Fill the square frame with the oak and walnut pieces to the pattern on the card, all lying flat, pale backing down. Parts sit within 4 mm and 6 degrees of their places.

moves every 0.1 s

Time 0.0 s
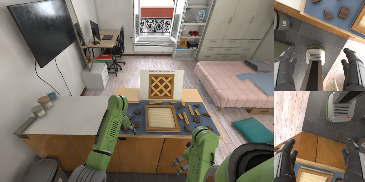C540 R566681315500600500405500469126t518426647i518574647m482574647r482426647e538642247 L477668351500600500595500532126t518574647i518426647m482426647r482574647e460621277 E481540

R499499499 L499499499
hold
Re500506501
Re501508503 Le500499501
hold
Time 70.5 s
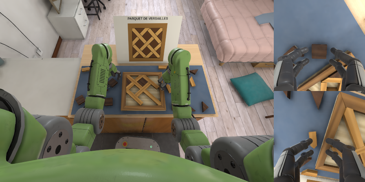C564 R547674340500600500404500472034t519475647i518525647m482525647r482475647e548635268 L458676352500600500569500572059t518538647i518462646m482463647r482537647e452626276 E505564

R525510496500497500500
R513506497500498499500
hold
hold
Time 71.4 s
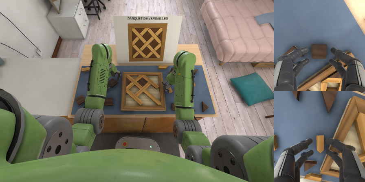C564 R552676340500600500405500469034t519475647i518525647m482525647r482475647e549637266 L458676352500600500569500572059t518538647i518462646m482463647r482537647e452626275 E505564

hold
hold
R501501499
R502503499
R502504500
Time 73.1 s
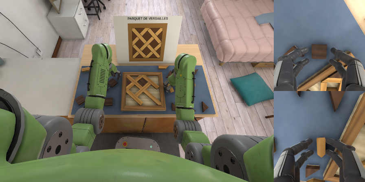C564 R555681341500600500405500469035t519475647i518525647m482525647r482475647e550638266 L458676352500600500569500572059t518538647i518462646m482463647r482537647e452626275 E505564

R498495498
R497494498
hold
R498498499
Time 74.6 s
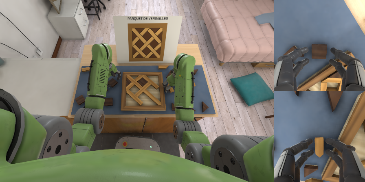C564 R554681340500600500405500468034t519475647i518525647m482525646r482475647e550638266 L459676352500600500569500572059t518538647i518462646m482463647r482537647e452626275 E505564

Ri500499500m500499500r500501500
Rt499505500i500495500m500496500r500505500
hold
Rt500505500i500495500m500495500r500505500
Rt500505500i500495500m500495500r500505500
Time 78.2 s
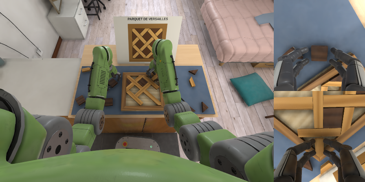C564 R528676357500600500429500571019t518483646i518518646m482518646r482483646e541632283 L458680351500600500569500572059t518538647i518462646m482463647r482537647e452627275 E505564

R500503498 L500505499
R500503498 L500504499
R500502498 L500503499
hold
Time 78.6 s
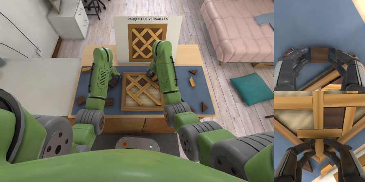C564 R528677357500600500429500570019t518483646i518518646m482518646r482483646e541633283 L458682352500600500569500572059t518538647i518462646m482463647r482537647e452628275 E505564

R500501499
R500502499
hold
R501500499
hold
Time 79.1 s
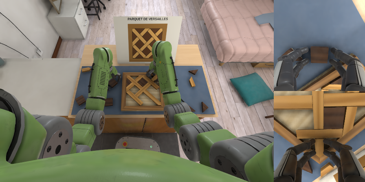C564 R528678357500600500429500571019t518483646i518518646m482518646r482483646e541633283 L458682352500600500569500572059t518538647i518462646m482463647r482537647e452628275 E505564

hold
Ri500488496r500512496 Lt500499500m500501500r500499500
R500499499t500504498i500494498m500494498r500506498 Lt500495500i500505500m500505500r500495500
R500498499t500499500i500500501m500500501r500500501
Ri500501500m500501500r500499500 Lt500494500i500505500m500505500r500495500
R500497499t500499500i500502500m500502500r500499500 Lt500494500i500505500m500505500r500495500
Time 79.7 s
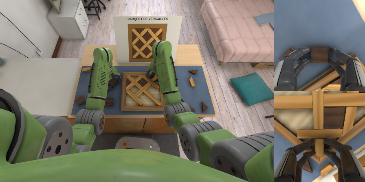C564 R528677357500600500429500570023t518481647i518519647m482520647r482481647e541633283 L458682351500600500569500572049t518532647i518467646m482468647r482532647e452628275 E505564

R500495499t500498500i500502499m500502499r500498499 Lt500494500i500505500m500505500r500495500
R502492499500501500500t500497500i500503500m500503500r500497500 Lt500499500i500501500m500501500r500495500
R511489501500503500500t500496500i500503500m500503500r500496500 Lt500496499i500505499m500505499r500495499
R521488504500505500500i500503500 L500498499t500492498i500510498m500511498r500491498
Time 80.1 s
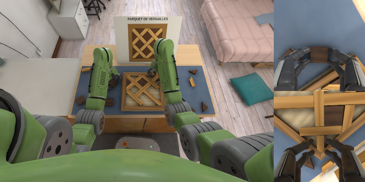C564 R531674358500600500431500573029t518477647i518522647m482523646r482478647e542632283 L458682352500600500569500572046t518530647i518468646m482468647r482530647e452628275 E505564

R536492508500509500500 L501491499t500489497i500515497m500516496r500487497
R547497511500512500500m500501500 L503483499r500487497
R556499512500514500500r500499500 L513478495
R560499513500515500500 L525478489m500514497
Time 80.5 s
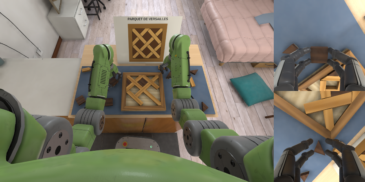C564 R552673362499600500445500584032t518476647i518524646m482524646r482476647e549630287 L462675350500600500569500572044t518529647i518469646m482470647r482530647e453626274 E505564

R561499513500516500500 L542484482
R561499513500516499500 L555491478
R561498514501516499500 L560496476499501500500
R560499513501515499500 L557499477
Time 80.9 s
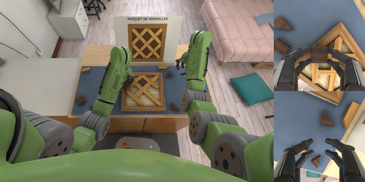C564 R577673369499600500466500594032t518476647i518524646m482524646r482476647e559625294 L484671341499600500570500571044t518529647i518469646m482470647r482530647e457626271 E505564

R556503512501514499500 L544504481
R549506511500513499500 L530507487500501499500
R536508508501510499500 L515505493
R524508506501507499500
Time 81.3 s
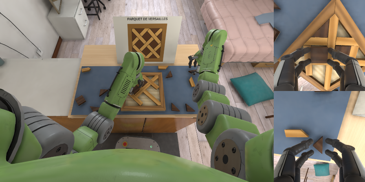C564 R596676373499600499482501598032t518476647i518524646m482524646r482476647e569617300 L495674337499600500571500571044t518529647i518469646m482470647r482530647e460627269 E505564

R511505502
hold
L499500499
hold
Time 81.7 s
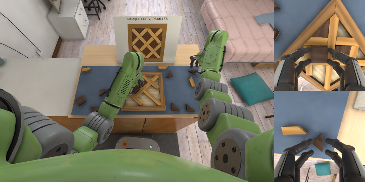C564 R598677373500600500484500599032t518476647i518524646m482524646r482476647e571615301 L495674337500600500571500571044t518529647i518469646m482470647r482530647e460627269 E505564

hold
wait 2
R498498499 L498499499
hold
hold
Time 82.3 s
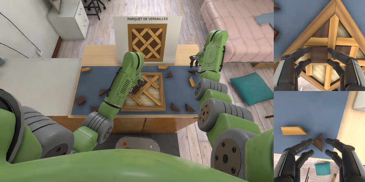C564 R598677373500600500484500599032t518476647i518524646m482524646r482476647e571616301 L495674337500600500571500571044t518529647i518469646m482470647r482530647e460627269 E505564

R499499499
hold
R499500499 L500500499
R499502499 L500501499
R499504499 L499502499
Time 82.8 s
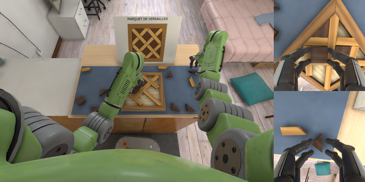C564 R598678373500600500484500599032t518476647i518524646m482524646r482476647e571616301 L495674337500600500571500571044t518529647i518469646m482470647r482530647e460627269 E505564

R499505499 L499502499
R499505498 L499502499
R499505498 L500502500
R499505498 L499502500
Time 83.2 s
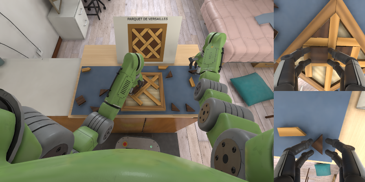C564 R598680373500600500484500599032t518476647i518524646m482524646r482476647e571616301 L495675337500600500571500571044t518529647i518469646m482470647r482530647e460628269 E505564

R499504499 L499502499
R499504499 L499503498
R499502499
hold
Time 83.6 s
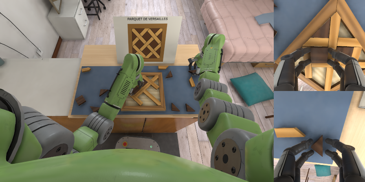C564 R598682373500600500484500599032t518476647i518524646m482524646r482476647e571616301 L495676337500600500571500571044t518529647i518469646m482470647r482530647e460628269 E505564

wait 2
Rt500505500i500495500m500496500r500505500 Lt500495499i500508499m500508499r500493499
L499498500t500499500i500501500m500501500r500499500
Rt500505500m500496500r500505500 Lt500501500i500499500m500499500r500501500
Rt500505500i500495500m500496500r500506500 L499497499t500502500i500499500m500499500r500502500
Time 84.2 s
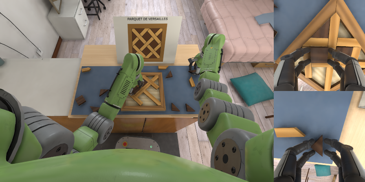C564 R598682373500600500484500599023t518481647i518520646m482520646r482480647e571616301 L495676337500600500571500571047t518531647i518468647m482468647r482531647e460628269 E505564

Rt500505500i500495500m500496500r500505500 L499496499t500502500i500498500m500498500r500502500
Rt500505500i500495500m500496500r500506500 L499494499500499500500t500502500i500497500m500498500r500502500
Rt500502500i500499500m500495500r500506500 L494492501500493500500t500505500i500495500m500495500r500505500
R499497499t500502499i500496499m500497499r500504499 L488492504500485500500i500497500m500497500r500504500
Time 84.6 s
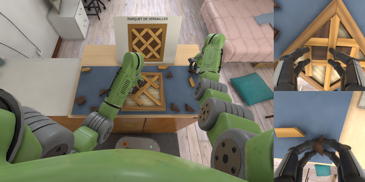C564 R598682373500600500484500599016t518485647i518517647m482517647r482485648e571616301 L494674337500600500568500573053t518534647i518465647m482466647r482534647e460628269 E505564

R499491499t500505497i500491496m500492497r500508496 L480494508500474500500
R497483499t500509496i500486494m500487495r500513494 L474497512500465500500
R488478497500501500500i500486495m500487495r500513494 L470500513500459500500
R476477495499502500500 L467500514500456500500
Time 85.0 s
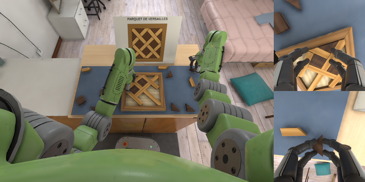C564 R596676373500600500484500599013t519487646i518515646m482516646r482486646e570617300 L484673342500600500527500596057t518537647i518463647m482464647r482536647e458628271 E505564

R461483492498503500500 L466499515500455500500
R448490491498503500500 L466499515500455500500
R438496490497503500500 L467499514500455501500
R433498489496504500500 L467500514500455501500
